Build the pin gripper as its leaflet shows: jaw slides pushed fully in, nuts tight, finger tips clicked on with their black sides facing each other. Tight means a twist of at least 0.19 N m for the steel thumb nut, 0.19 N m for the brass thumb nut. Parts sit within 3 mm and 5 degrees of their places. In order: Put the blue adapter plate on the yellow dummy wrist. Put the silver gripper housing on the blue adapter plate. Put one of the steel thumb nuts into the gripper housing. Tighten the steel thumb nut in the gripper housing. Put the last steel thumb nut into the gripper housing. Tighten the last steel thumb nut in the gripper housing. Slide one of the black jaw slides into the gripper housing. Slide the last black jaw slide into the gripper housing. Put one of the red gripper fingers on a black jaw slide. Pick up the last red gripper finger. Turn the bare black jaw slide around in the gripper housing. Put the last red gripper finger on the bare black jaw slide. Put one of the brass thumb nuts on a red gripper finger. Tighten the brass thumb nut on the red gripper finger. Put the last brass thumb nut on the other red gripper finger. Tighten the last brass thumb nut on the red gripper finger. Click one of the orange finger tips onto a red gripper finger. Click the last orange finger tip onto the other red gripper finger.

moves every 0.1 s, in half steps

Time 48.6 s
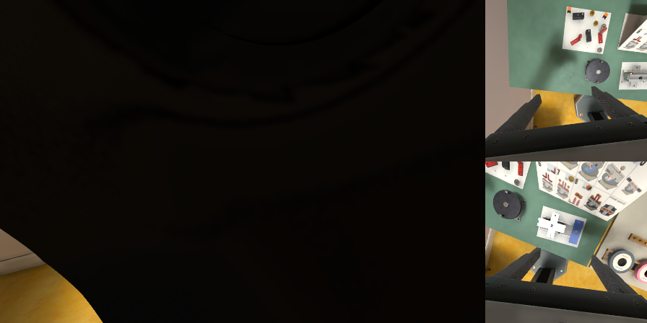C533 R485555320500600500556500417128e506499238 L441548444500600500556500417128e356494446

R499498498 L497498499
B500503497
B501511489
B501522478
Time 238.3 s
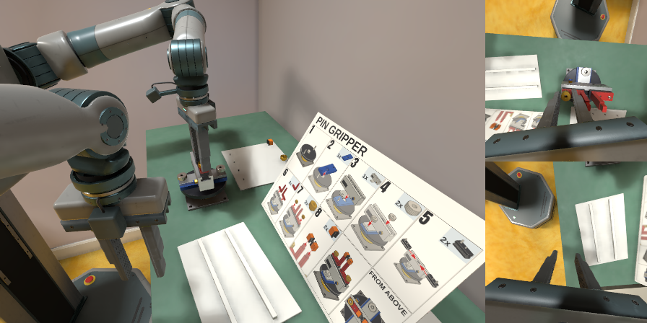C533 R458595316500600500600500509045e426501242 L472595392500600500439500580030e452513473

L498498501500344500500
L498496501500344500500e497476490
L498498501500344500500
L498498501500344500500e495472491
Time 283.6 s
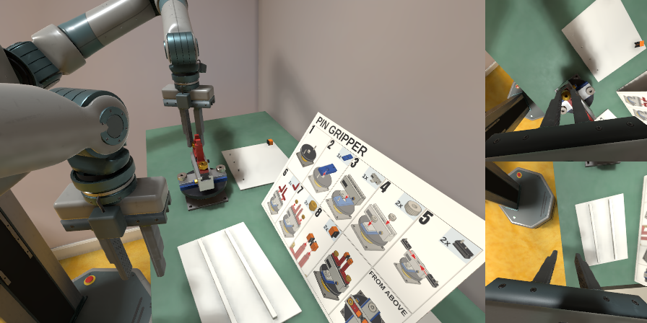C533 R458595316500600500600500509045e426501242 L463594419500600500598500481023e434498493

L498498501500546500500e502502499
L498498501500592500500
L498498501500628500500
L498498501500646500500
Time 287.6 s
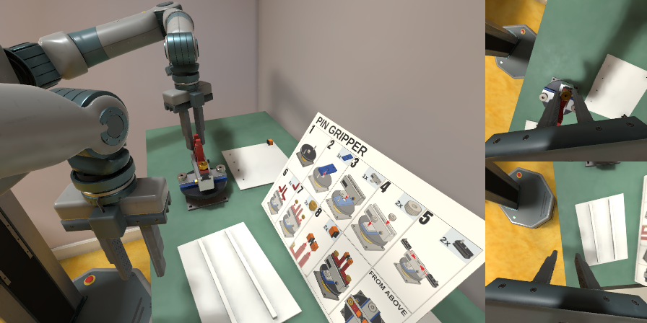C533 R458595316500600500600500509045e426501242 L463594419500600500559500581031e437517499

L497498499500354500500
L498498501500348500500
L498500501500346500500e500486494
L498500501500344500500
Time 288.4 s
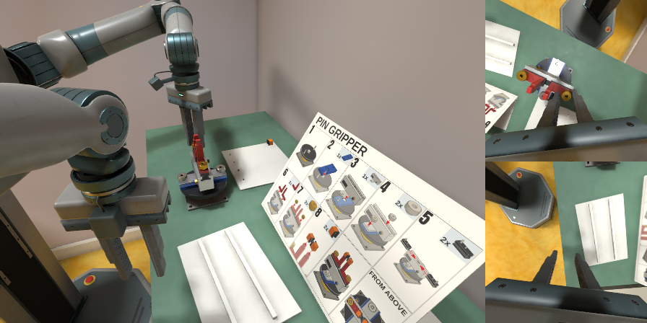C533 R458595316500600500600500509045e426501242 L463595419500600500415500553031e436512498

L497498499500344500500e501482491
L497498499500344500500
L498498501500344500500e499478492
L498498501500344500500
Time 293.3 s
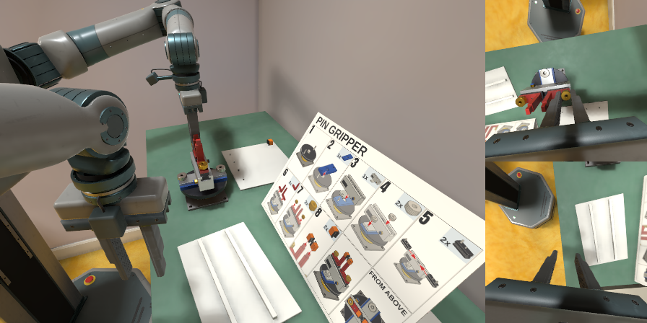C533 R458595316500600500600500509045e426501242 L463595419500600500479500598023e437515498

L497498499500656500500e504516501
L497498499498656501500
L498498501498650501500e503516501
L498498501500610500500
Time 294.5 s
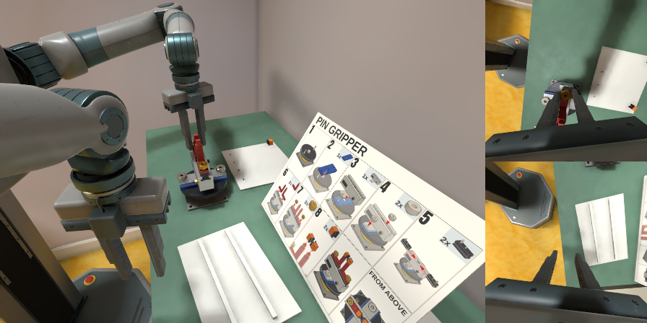C533 R458595316500600500600500509045e427501242 L463595419500600500578500562030e437518499

hold
L497498499500492500500
L497498499500454500500
L497498499500408500500e499490498
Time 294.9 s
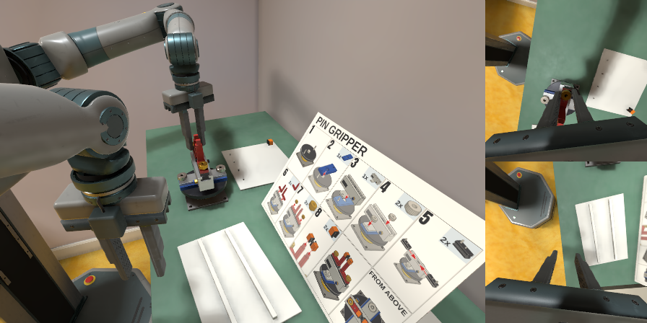C533 R458595316500600500600500509045e427501242 L463595419500600500571500570031e437518499

L498500501500372500500
L498498501500354500500
L498498501500348500500e499484496
L498498501500346500500
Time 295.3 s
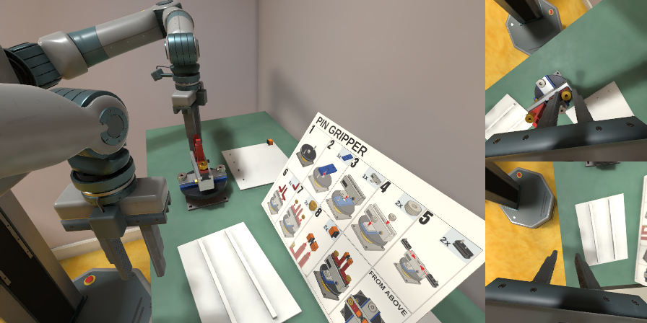C533 R458595316500600500600500509045e426501242 L463595419499600500503500600031e437516499

L498498501500344500500
L496498499502344499500e502486493
L497498499502344499500
L497498499502344499500e500478494
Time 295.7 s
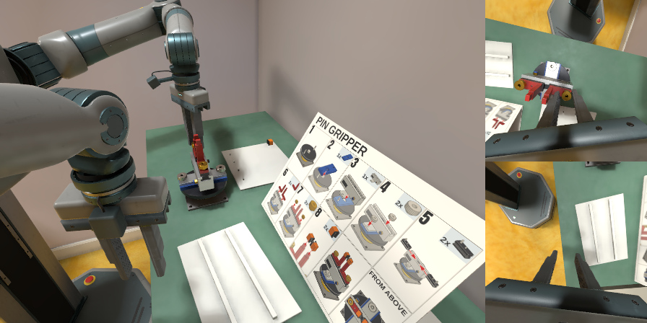C533 R458595316500600500600500509045e426501242 L463595419500600500428500570031e436513498

L498500501500344500500
L498498501500344500500
L498498501500344500500e498482494
L498498501500344500500
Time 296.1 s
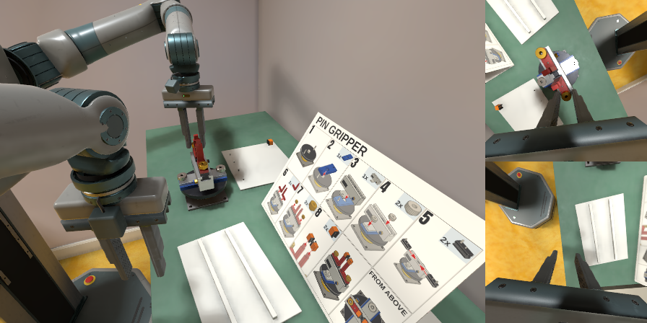C533 R458595316500600500600500509045e426501242 L463595419500600500400500494031e436511498

L498498501500344500500
L498498501500344500500e499480492
L498498501500344500500
L498498501500344500500
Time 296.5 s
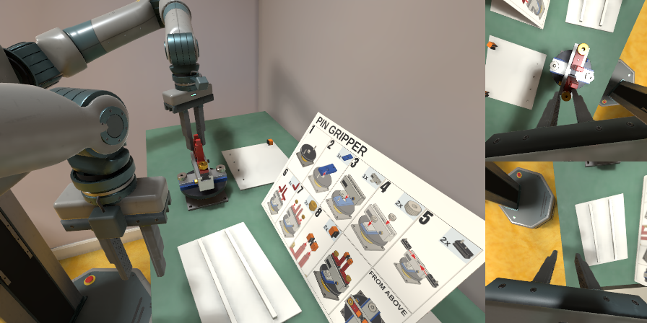C533 R458595316500600500600500509045e426501242 L463595419500600500438500422031e435508497

L497498499500344500500e499476490
L497498499500344500500
L496498501500344500500
L498498501500344500500e499478490
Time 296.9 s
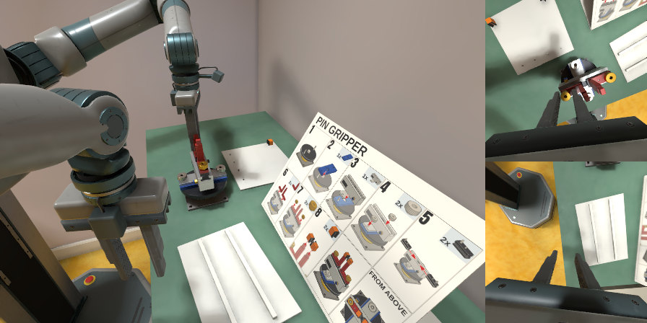C533 R458595316500600500600500509045e426501242 L463595419500600500516500401031e435504496

L498498501500344500500
L498498501500344500500
L498498501500344500500e498476488
L498498501500350500500
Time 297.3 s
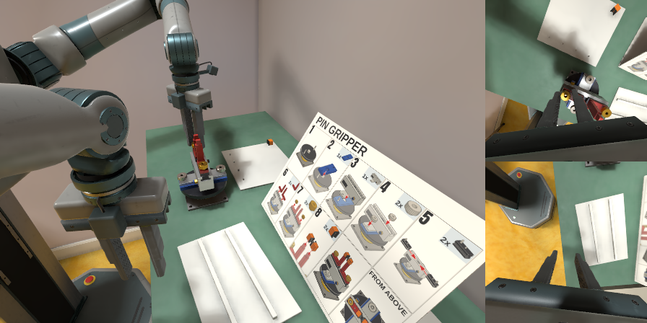C533 R458595316500600500600500509045e426501242 L463595419500600500584500445031e435501494

L498498501500390500500
L497498499500434500500
hold
hold
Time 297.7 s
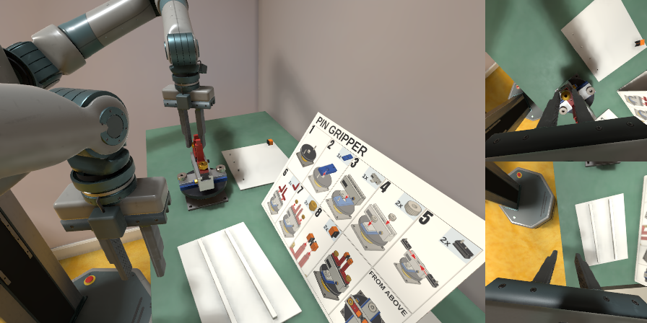C533 R458595316500600500600500509045e426501242 L463595419500600500598500481031e434498493

hold
hold
L498498501499500498470
hold
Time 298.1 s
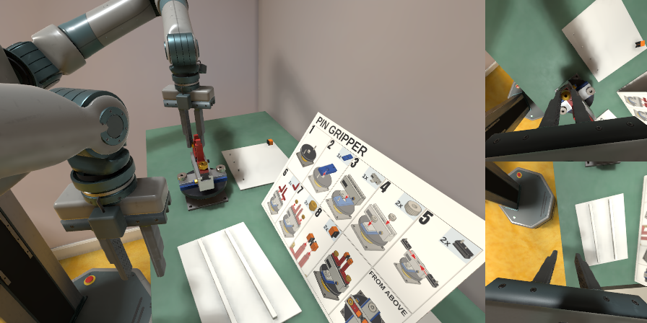C533 R458595316500600500600500509045e426501242 L463595419500600500598500481023e434498493

hold
hold
L498498501500508500500
L498498501500548500500
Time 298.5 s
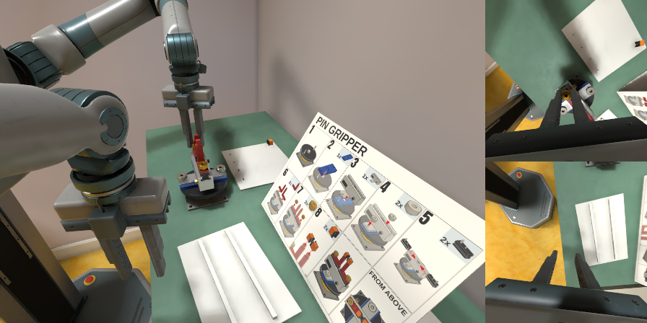C533 R458595316500600500600500509045e426501242 L463595419500600500598500479023e434498493

L498498501500592500500e505516503
L498498501500628500500
L498498501500646500500
L500498500500652500500e506524506
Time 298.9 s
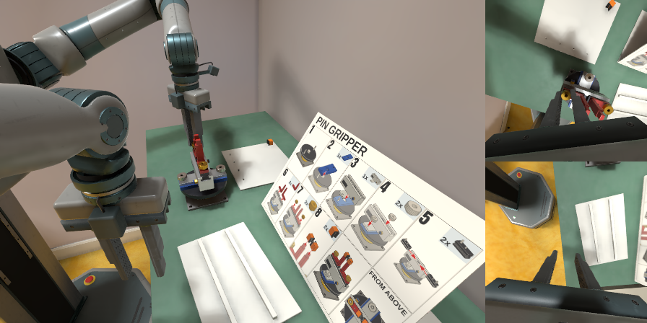C533 R458595316500600500600500509045e426501242 L463595419500600500566500424023e435501495

L500498500500654500500
L500500500500656500500
L500500500499656498500e506522504
L500500500499656498500
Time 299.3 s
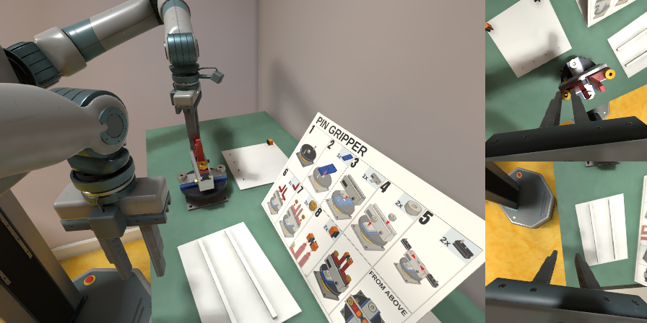C533 R458595316500600500600500509045e426501242 L463595419500600500489500401023e435505496

L500500500499656498500
L499500498499656498500e505520503
L499500498500656500500
L499498498500656500500
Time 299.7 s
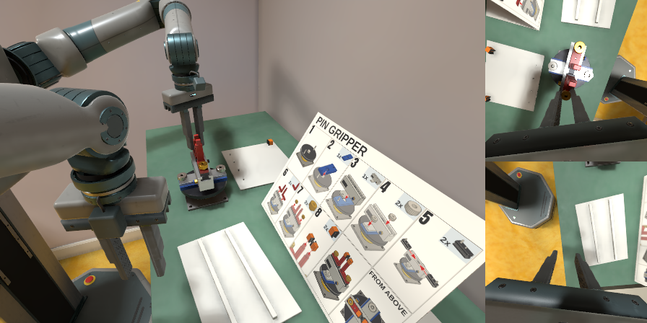C533 R458595316500600500600500509045e427501242 L463595419500600500419500442023e435508497

L499500498500656500500e505520503
L499500498499656498500
L499500498499656498500
L499500498499656498500e505522503
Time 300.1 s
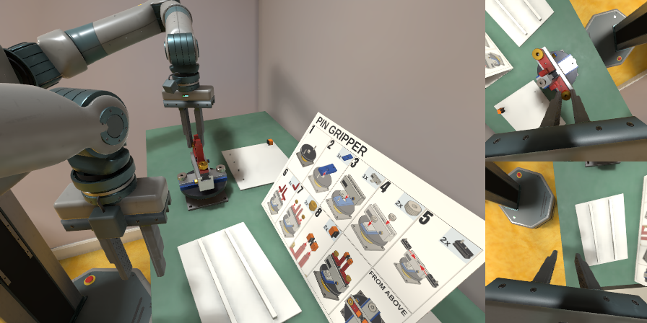C533 R458595316500600500600500509045e426501242 L463595419500600500402500521023e436511498

L499500498500656500500
L497500499500656500500e504516501
L497498497500658500500
L497498499500658500500e504512499
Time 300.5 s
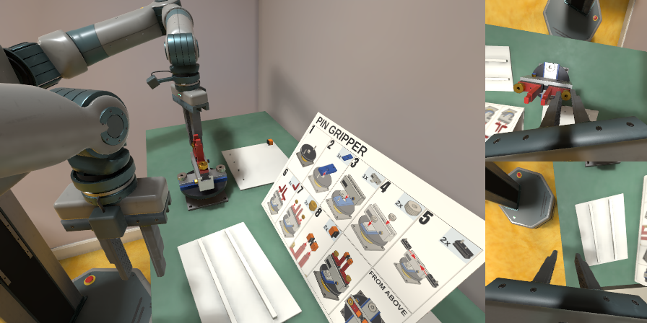C533 R458595316500600500600500509045e426501242 L463595419500600500450500586023e436514498

L497498499500656500500
L497498499498656501500
L497498499498656501500e503520503
L497498499500656500500
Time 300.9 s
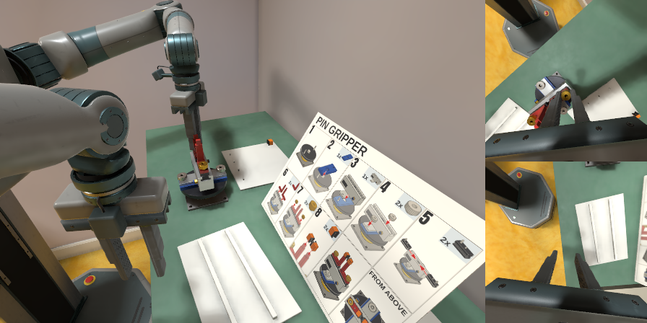C533 R458595316500600500600500509045e426501242 L463595419500600500530500595023e437516499

L497498499500648500500e503514503
L497498499500610500500
L498498501500566500500
hold
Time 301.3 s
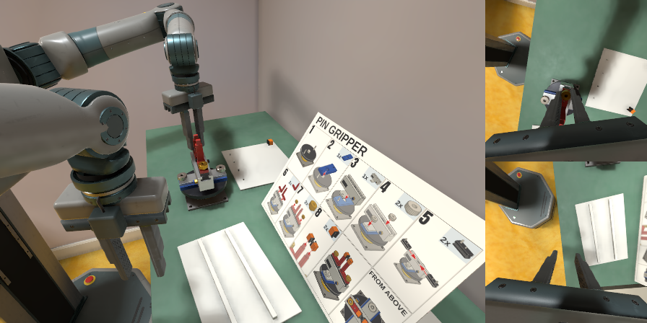C533 R458595316500600500600500509045e426501242 L463595419500600500577500564023e437518499

hold
hold
hold
L498498501500500500510
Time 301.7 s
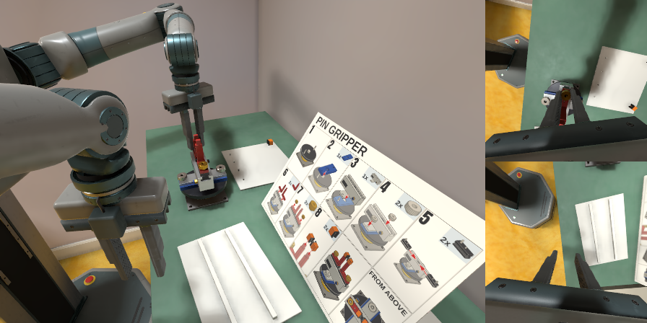C533 R458595316500600500600500509045e427501242 L463595419500600500578500562024e437518499

L498498501500500500507
hold
hold
L497498499500492500500
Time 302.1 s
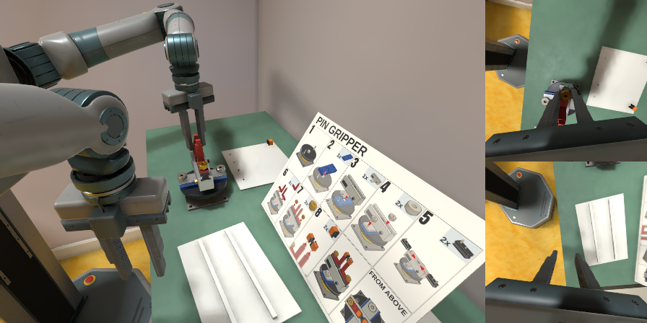C533 R458595316500600500600500509045e427501242 L463595419500600500578500562030e437518499

L497498499500454500500
L497498499500408500500e500494500
L498500501500372500500
L498498501500354500500e499484496
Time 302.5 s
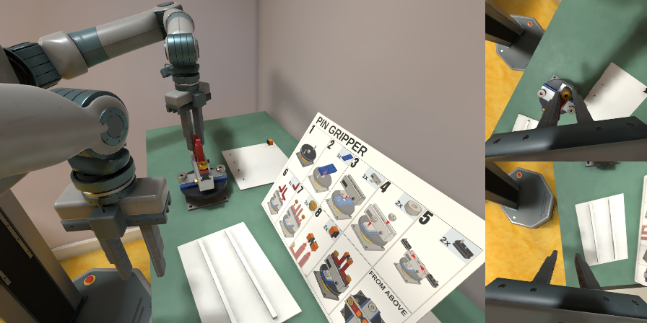C533 R458595316500600500600500509045e427501242 L463595419500600500542500591030e437517499

L498498501500348500500
L498498501499346498500
L498498501500344500500e499484496
L496500501500344500500
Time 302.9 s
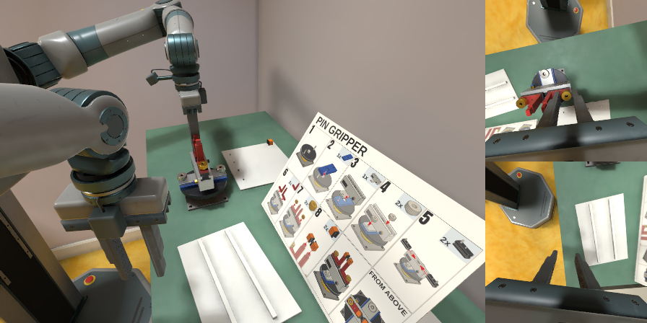C533 R458595316500600500600500509045e426501242 L463595419500600500462500593030e437515499

L497498499500344500500
L497498499500344500500e499480492
L497498499500344500500
L498498501500344500500
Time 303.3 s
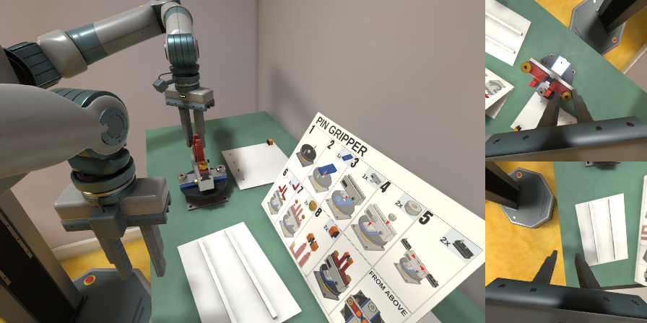C533 R458595316500600500600500509045e427501242 L463595419500600499406500534030e436512498

L498498501500344500500e499482492
L498498501500344500500
L498498501500344500500
L498498501500344500500e501480489
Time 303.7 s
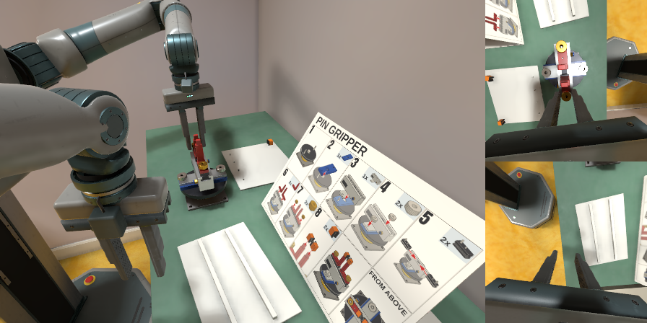C533 R458595316500600500600500509045e426501242 L463595419500600500411500454030e436509497

L498498501500344500500
L498498501500344500500
L498498501500344500500e499480492
L498498501500344500500
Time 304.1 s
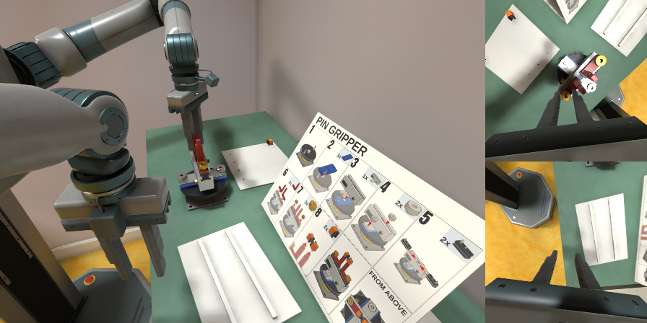C533 R458595316500600500600500509045e426501242 L463595419500600500475500403030e435506496

L498498501500344500500
L497498499500344500500e499480492
L497498499500344500500
L496498501500344500500e498474488
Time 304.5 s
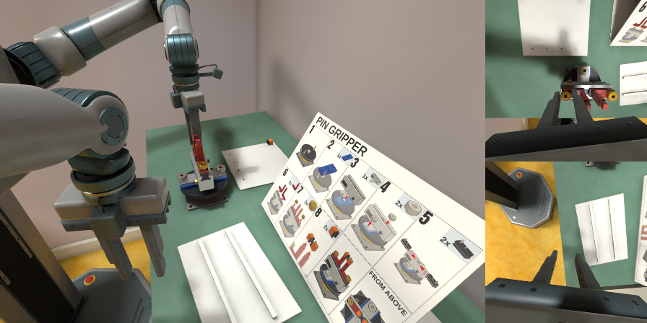C533 R458595316500600500600500509045e426501242 L463595419500600500555500416030e435503495

L498498501500344500500
L498498501499350498500
L498498501500390500500
L497498499500434500500
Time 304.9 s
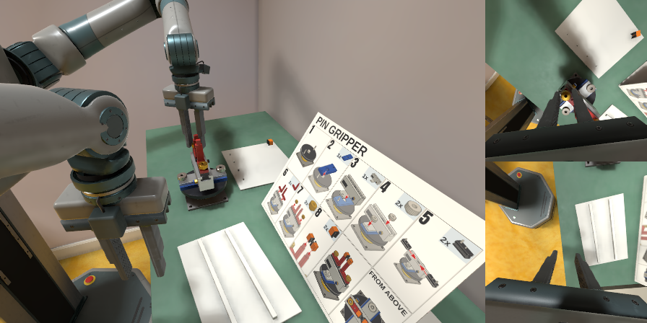C533 R458595316500600500600500509045e427501242 L463595419500600501596500474030e435499494

hold
hold
hold
hold
L498498501499500498470
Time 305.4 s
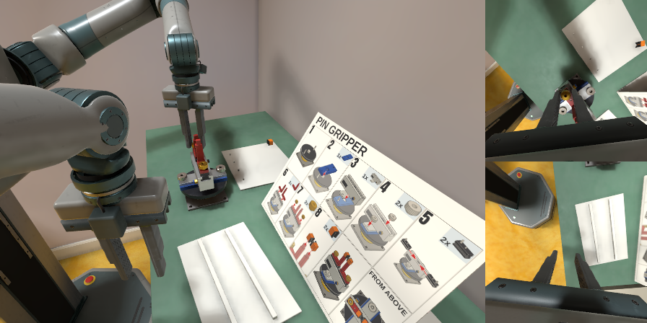C533 R458595316500600500600500509045e427501242 L463595419500600501598501482030e435499493

hold
hold
hold
L498498501500508500500e501498497
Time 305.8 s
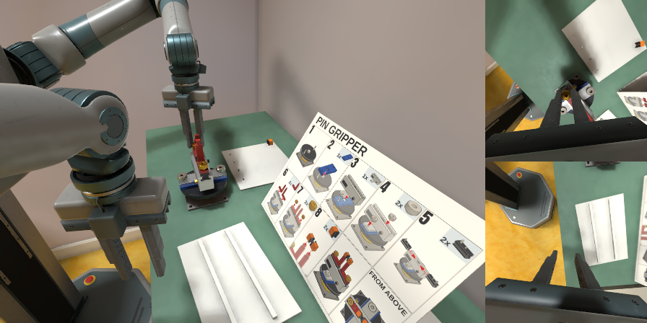C533 R458595316500600500600500509045e427501242 L463595419500600500598500482022e435499493

L498498501500546500500e501502502
L498498501500590500500
L498498501500626500500
L498498501500644500500e505526509
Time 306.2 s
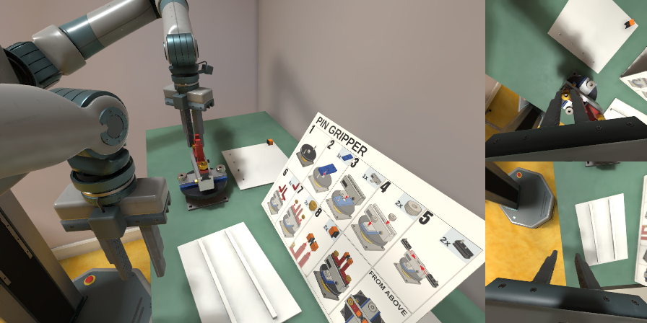C533 R458595316500600500600500509045e426501242 L463595419500600500585500448022e435500494

L498500501500652500500
L500500500500654500500e506526506
L500500500500654500500
L500500500500654500500e506522504
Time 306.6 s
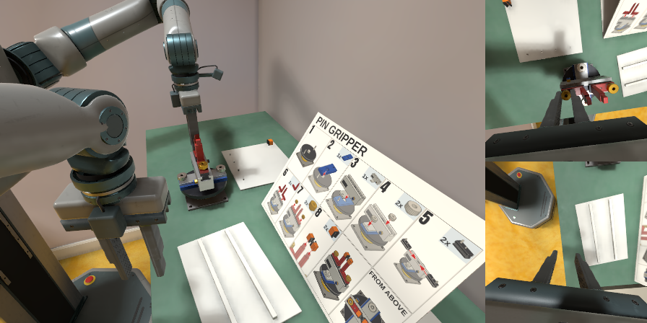C533 R458595316500600500600500509045e426501242 L463595419500600500521500402022e435504496

L500500500500654500500
L500500500500654500500
L499500498502654499500e507518502
L499500498499654498500
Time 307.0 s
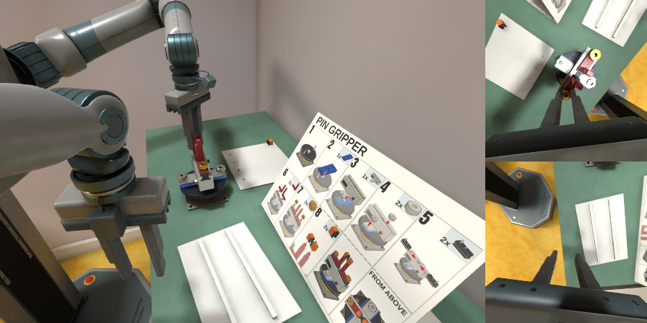C533 R458595316500600500600500509045e426501242 L463595419499600500443499418022e435508497

L499500498499654498500
L499500498500656500500e506518500
L499500498500656500500
L499498498500654500500
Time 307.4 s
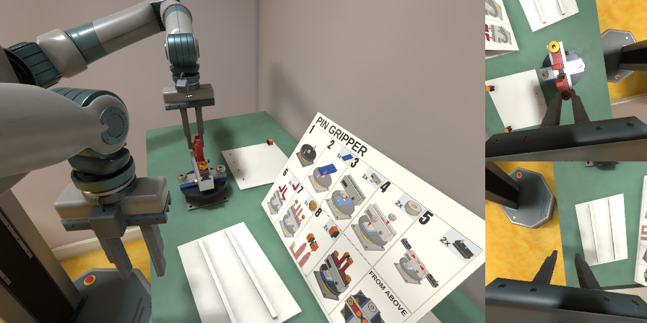C533 R458595316500600500600500509045e426501242 L463595419499600500401499487022e436510498

L499500496499654498500e504516501
L499500496499654498500
L497500497499656498500
L497498497500656500500e505520503
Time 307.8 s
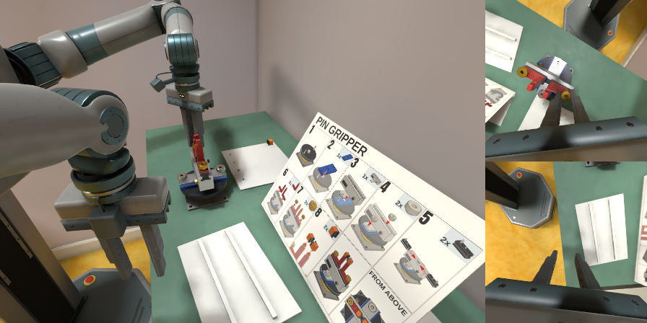C533 R458595316500600500600500509045e426501242 L463595419500600500423500563022e436513498

L497498497500656500500
L497498497498656501500e503514501
L497498499498656501500
L497498499498656501500
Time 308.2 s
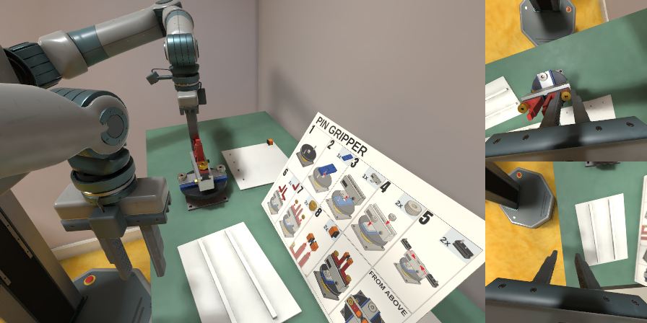C533 R458595316500600500600500509045e426501242 L463595419500600500494500600023e437515498

L499500498500656500500e504516501
L497500499500650500500
L497500499500612500500
hold
